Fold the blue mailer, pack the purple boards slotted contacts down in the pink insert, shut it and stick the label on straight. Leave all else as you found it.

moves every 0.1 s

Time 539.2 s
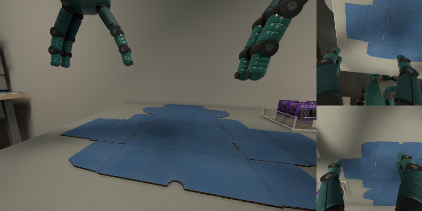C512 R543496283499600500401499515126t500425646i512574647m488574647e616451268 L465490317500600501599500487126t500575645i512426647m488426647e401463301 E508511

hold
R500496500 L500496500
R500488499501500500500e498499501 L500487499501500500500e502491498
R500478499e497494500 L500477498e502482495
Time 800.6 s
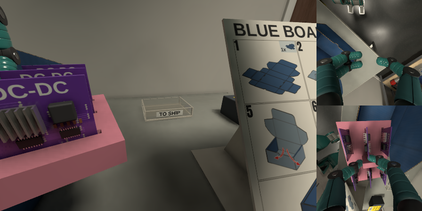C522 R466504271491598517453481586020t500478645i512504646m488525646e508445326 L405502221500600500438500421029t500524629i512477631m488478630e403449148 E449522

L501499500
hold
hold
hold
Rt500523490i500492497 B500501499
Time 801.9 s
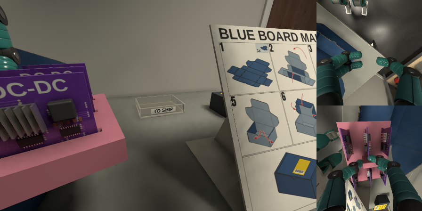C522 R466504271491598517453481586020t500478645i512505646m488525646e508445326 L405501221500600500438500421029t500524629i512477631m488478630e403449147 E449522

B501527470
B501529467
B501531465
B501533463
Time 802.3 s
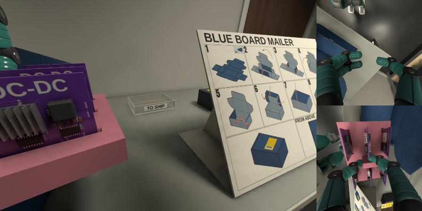C522 R466504271491598517453481586020t500478645i512505646m488525646e508445328 L405502221500600500438500421029t500524629i512477631m488478630e405449147 E449522

B502534462
B502536459
B502537459
B502538457
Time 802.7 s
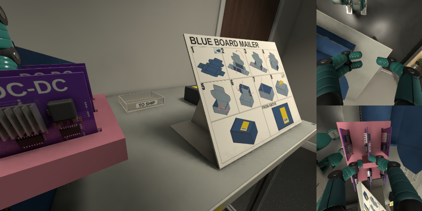C522 R466504271491598517453481586020t500478645i512505646m488525646e508445328 L405502221500600500438500421029t500524629i512477631m488478630e405449147 E448522

B502537457
B502538457
B502539457
Rm500478492 B502538457
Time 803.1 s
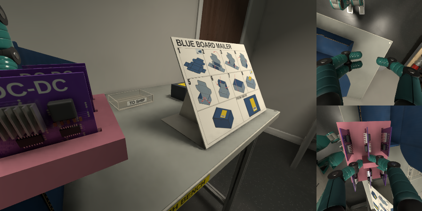C522 R466504271490598517453481586020t500478645i512505646m488525646e508445326 L405501221500600500438500421029t500524629i512477631m488478630e403449147 E448522

B501537458
B501536459
B502534461
B502533462
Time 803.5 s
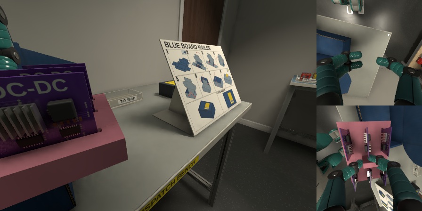C522 R466504271490598517453481586020t500478645i512505646m488525646e508445328 L405501221500600500438500421029t500524629i512477631m488478630e405449147 E448522

B501532464
B501530466
B501528469
B501525472
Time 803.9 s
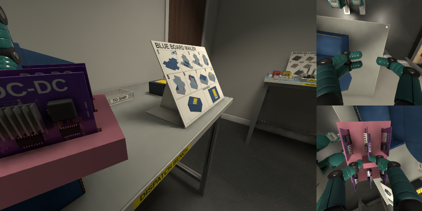C522 R466504271491598517453481586020t500478645i512505646m488525646e508445328 L405502221500600500438500421029t500524629i512477631m488478630e405449148 E449522

B501522475
B501520477
B500517480
B500514484
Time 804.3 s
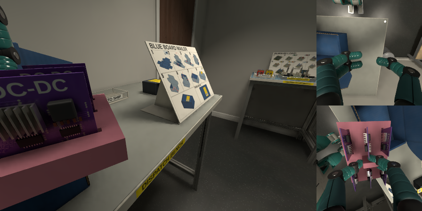C522 R466504271491598517453481586020t500478645i512505646m488525646e509445327 L405502221500600500438500421029t500524629i512477631m488478630e403449148 E449522

B500511488
B500508492
B500504496
hold
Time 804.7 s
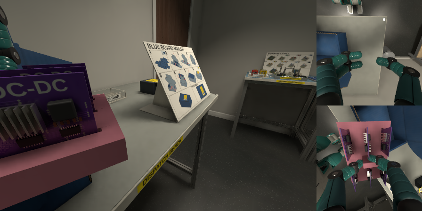C522 R466504271491598517453481586020t500478645i512505646m488525646e509445327 L405502221500600500438500421029t500524629i512477631m488478630e403449148 E449522

hold
hold
Ri500493497m500477491
hold
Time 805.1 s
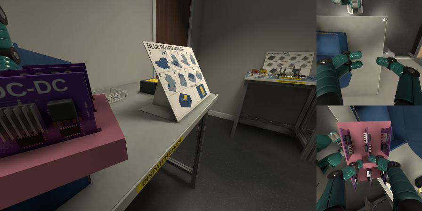C522 R466504271491598517453481586020t500478645i512505646m488525646e508445327 L405502221500600500438500421029t500524629i512477631m488478630e403449147 E449522

hold
hold
hold
E513500
E539500
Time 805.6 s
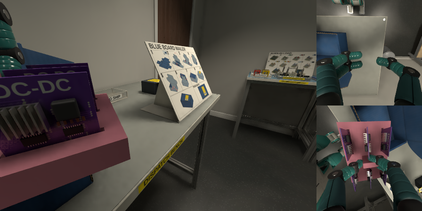C522 R467504272491598517455481587020t500478645i512505646m488525646e511445326 L405502224500600500436500423029t500524629i512477631m488478630e401449150 E450522

E573500
E603500
E624500
E630500
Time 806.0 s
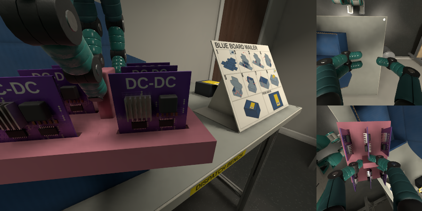C522 R486504281498598519490481598020t500478645i512505646m488525646e546445315 L410502258500600500413500451029t500524629i512477631m488478630e379449191 E471522

E621500
E597500
E562500
hold
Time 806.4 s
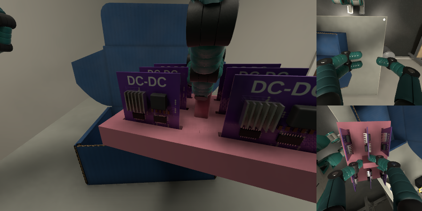C522 R512504282507598518536481591020t500478645i512505646m488525646e581445285 L434502296500600500400500497029t500524629i512477631m488478630e376449251 E499522

hold
hold
hold
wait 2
R495500509500495500500
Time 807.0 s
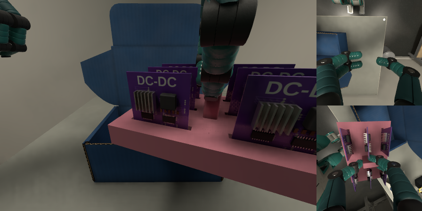C522 R513504281507598518538481590020t500478645i512505646m488525646e583445283 L436502298500600500400500499029t500524629i512477631m488478630e377449254 E500522

R489502519500490500500
R485503525500487500500
R484503529500485500500
R484503530500484500500
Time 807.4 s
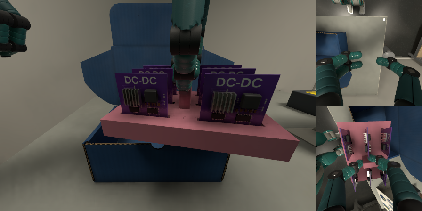C522 R508505290505598519523481595020t500478645i512505646m488525646e579449285 L436502298500600500400500499029t500524629i512477631m488478630e377449254 E500522

R484505529500484500500
R485509529500487500500
R487513528500490500500
R491514523
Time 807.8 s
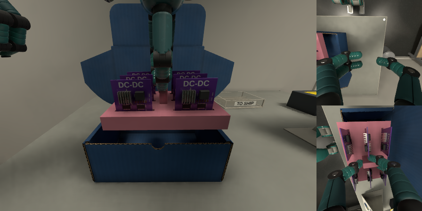C522 R501510305501598518501482598020t500478645i512505646m488525646e575454287 L436502298500600500400500499029t500524629i512477631m488478630e377449254 E500522

R495513516
R498508508
Ri500494498
hold
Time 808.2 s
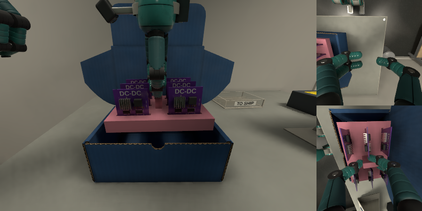C522 R499513309500598519500481598020t500478645i512505646m488525646e573456288 L436502298500600500400500499029t500524629i512477631m488478630e377449254 E500522

R500499499
R500501499
R500509500
R500519500
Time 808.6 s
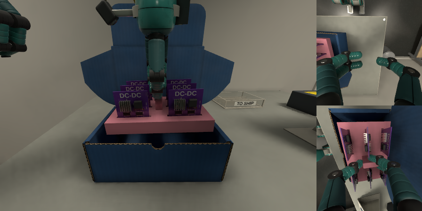C522 R499515309500598519500481598020t500478645i512505646m488525646e573457288 L436502298500600500400500499029t500524629i512477631m488478630e377449254 E500522

R500528501
R500535502e500517502
R500536503e499517502
R500531502e499517501
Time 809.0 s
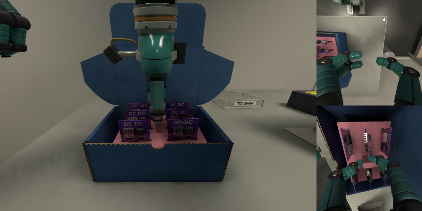C522 R499530310500598519500481598020t500478645i512505646m488525646e573465289 L436502298500600500400500499029t500524629i512477631m488478630e377449254 E500522

R500523501e500513500
R500516500e500508500
R500511500
R500507500
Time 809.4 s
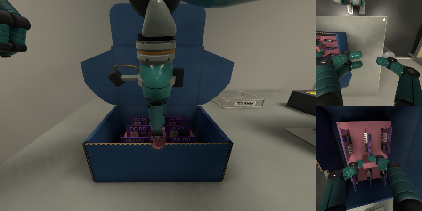C522 R499538310500598519500481598020t500478645i512505646m488525646e572469289 L436502298500600500400500499029t500524629i512477631m488478630e377449254 E500522

R500504500
R500503500
hold
hold
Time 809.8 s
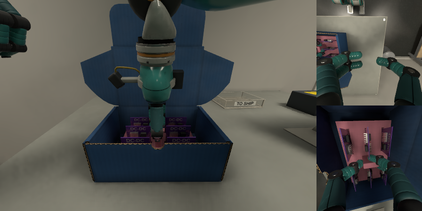C522 R499538311500598519500481598019t500479644i512505646m488526646e572470289 L436502298500600500400500499029t500524629i512477631m488478630e377449254 E500522

R500502501t500516494i500495498m500481493 L503494508496495492500t500503500i500497500m500497500
R500502502t500506498i500498499m500493498 L507487516491489484500
Rt500499500i500501500m500501500 L509484521488486479500
Rt500498500i500502500m500502500 L511483523487484476500
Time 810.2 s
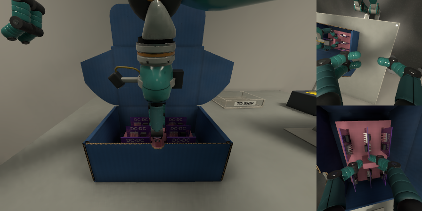C522 R499538311500598519500481598022t500477644i512505646m488527646e572470289 L439496305526596488405523481034t500526629i512475631m488475630e377450255 E500522

Rt500498500i500504500m500503500 L512483524487483475500
Rt500497500i500506500m500504500 L514485524487483474500
Rt500490500i500518500m500508500 L516488524486482474500
Rt500488501i500528500m500505501 L518491523486482474500e502515507
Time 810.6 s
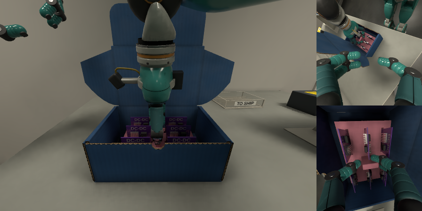C522 R499539311500598519500481598037t500470645i512515646m488532646e572470289 L447489315564574482429549450035t500526629i512475631m488475630e379456259 E500522

Rt500494501i500527500m500501501 L520493523486483474500e501516505
Rt500501500i500523498m500497500 L520494522487483475500e500525505
Rt500504500i500504500m500496500 L521497521486483475500e499537503
Ri500497501 L521496520487483475500e499543501
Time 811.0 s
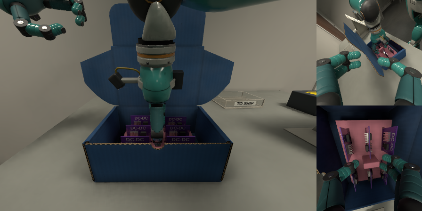C522 R499539311500598519500481598048t500468645i512536645m488531647e572470289 L457486325591541490466556425035t500526629i512475631m488475630e379467261 E500522

Ri500493502 L518498518488485478500e500542499
L514498513491489483500e501535498
L508498507496494490500e501521498
L502500502499498497500
